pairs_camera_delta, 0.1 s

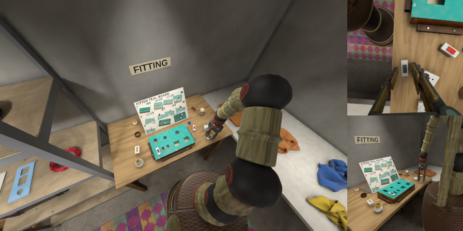R 301 165 948, 0 60 80, -53 -68 51, 41. Base. Camera 906, 0 -60 -80

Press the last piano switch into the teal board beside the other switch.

position x=+0 y=+7 z=+7 | base forward=+0 left=+0 turn_left=+0.0
